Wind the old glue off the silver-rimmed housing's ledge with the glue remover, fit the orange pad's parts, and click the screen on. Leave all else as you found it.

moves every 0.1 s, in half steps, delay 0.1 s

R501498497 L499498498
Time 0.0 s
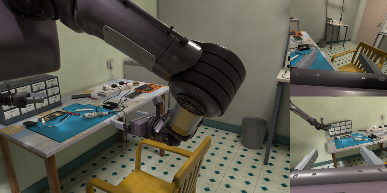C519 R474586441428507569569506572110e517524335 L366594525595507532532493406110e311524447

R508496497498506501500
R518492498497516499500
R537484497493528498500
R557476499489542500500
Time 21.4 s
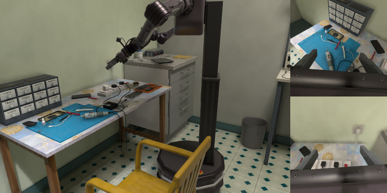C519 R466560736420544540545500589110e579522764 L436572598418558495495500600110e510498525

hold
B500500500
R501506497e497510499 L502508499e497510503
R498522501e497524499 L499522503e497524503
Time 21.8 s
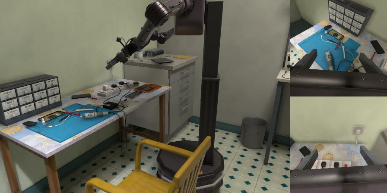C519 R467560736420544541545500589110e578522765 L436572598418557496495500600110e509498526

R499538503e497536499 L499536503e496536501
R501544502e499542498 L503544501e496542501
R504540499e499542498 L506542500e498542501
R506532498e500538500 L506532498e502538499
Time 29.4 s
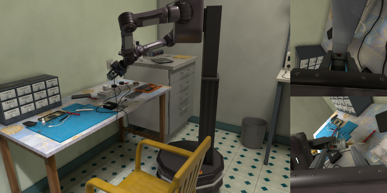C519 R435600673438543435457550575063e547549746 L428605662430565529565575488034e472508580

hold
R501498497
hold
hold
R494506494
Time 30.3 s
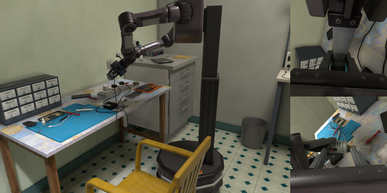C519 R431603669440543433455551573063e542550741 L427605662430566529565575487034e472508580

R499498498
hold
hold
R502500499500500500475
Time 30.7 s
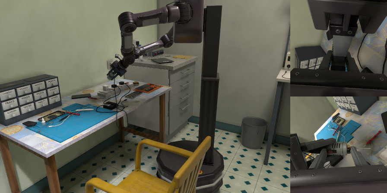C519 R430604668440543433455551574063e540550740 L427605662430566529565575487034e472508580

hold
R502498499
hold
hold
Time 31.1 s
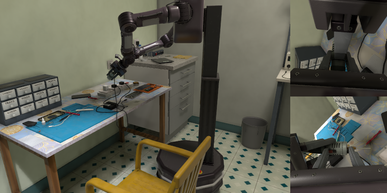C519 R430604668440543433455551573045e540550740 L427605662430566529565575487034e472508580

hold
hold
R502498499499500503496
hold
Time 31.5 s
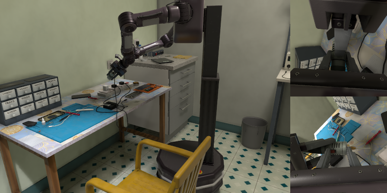C519 R430604668440544433456551574041e540550740 L427605662430566529565575487034e472508580

R502498499500500500500
hold
hold
hold
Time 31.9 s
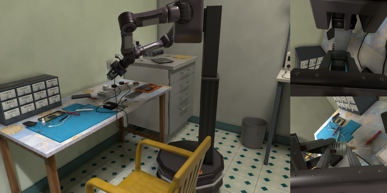C519 R430604668439543433455551573041e540550740 L427605662430566529565575487034e472508580

hold
hold
hold
hold
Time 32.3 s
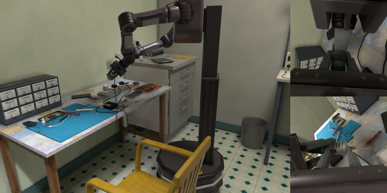C519 R430604668439543433455551573041e540550740 L427605662430566529565575487034e472508580

R502496499
hold
hold
hold
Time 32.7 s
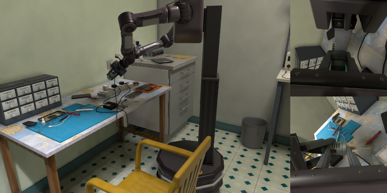C519 R430604668439543433455551574041e540550740 L427605662430566529565575487034e472508580

hold
hold
hold
hold
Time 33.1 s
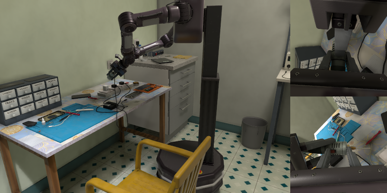C519 R430604668440543433455551574041e540550740 L427605662430566529565575487034e472508580

hold
hold
hold
hold
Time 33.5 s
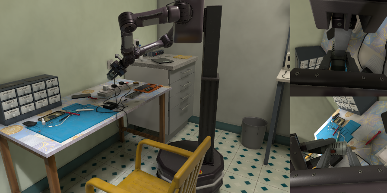C519 R430604668440543433455551574041e540550740 L427605662430566529565575487034e472508580

hold
hold
hold
hold
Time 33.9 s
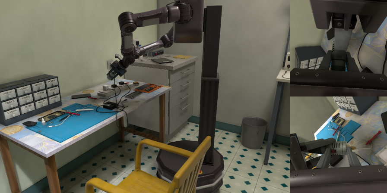C519 R430604668440543433455551574041e540550740 L427605662430566529565575487034e472508580

hold
hold
hold
hold
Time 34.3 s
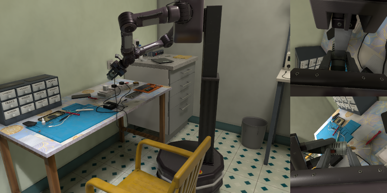C519 R430604668440543433455551574041e540550740 L427605662430566529565575487034e472508580

hold
hold
hold
hold
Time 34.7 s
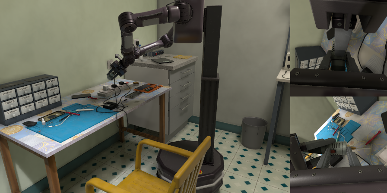C519 R430604668440543433455551574041e540550740 L427605662430566529565575487034e472508580

R502498499500500500540
R502498499500500500540
R502498499498500501540
R501496497498500501540
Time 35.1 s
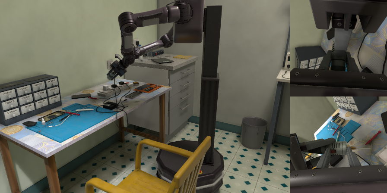C519 R430604668440544433455551574041e540550740 L427605662430566529565575488034e472508580

R504498499500500500540
R504500499500500500533
hold
hold
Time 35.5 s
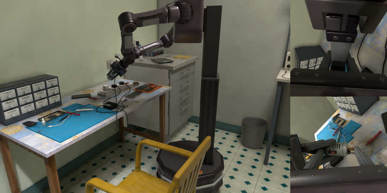C519 R430604668439543433455551573081e540550740 L428605662430566529565575487034e472508580

hold
hold
hold
R509494507
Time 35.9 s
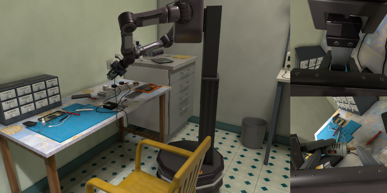C519 R430604668439543433455552573092e540550740 L427605662430566529565575487034e472508580

R519486518
R536490536505496502500
R556500550510490505500
R575524556520482508500
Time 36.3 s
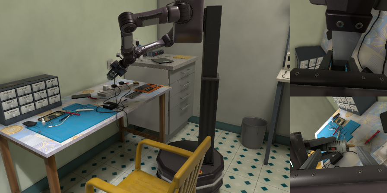C519 R434602672440544433454550573092e544549744 L427605662430566529565575487034e472508580

R587550553529472511500
R591568552534466511500
R591574552535466513500
R591574552535466513500
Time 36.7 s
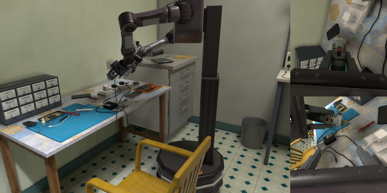C519 R452612684449553432438532571092e553543754 L427605662430566529565575487034e472508580

R592574554536466512500
R584568550534468511500
R575564543529472509500
R551556528519480506500
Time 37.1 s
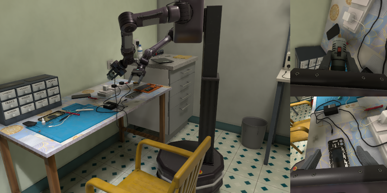C519 R471628696460566436419507558092e558539760 L427605662430566529565575487034e472508580

R521544511510492503500
R504526501
R501510497
hold
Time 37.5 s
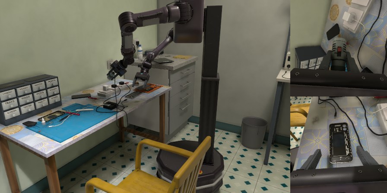C519 R477638700464570439414500551092e559539759 L427605662430566529565575487034e472508580

hold
hold
hold
hold
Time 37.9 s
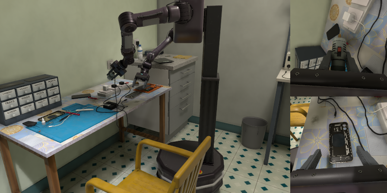C519 R477638700464571439414500551092e559540759 L427605662430566529565575487034e472508580

hold
hold
hold
hold
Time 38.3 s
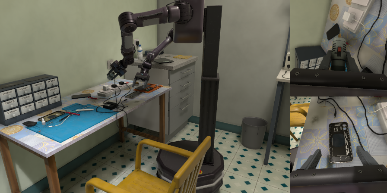C519 R477638700464571439414500551092e559540759 L427605662430566529565575487034e472508580

R500510500
R499524503500498500500
R498534501
R498534501
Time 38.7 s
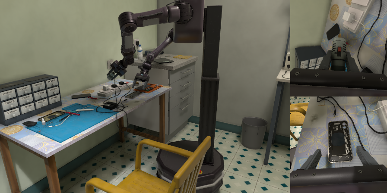C519 R477641701464571439414500551092e557541758 L427605662430566529565575487034e472508580

R502530499
R502522499
hold
R502502499
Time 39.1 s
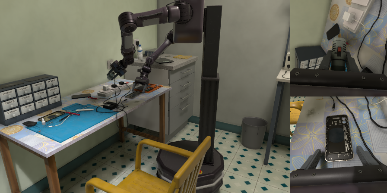C519 R476648701464570439414500551092e555544754 L427605662430566529565575487034e472508580

hold
hold
hold
hold
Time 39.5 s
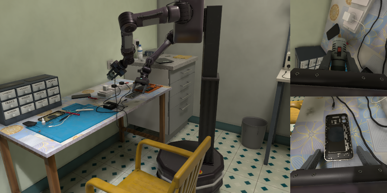C519 R477648701464571439414500551092e555544754 L427605662430566529565575487034e472508580

hold
R501498497
hold
hold
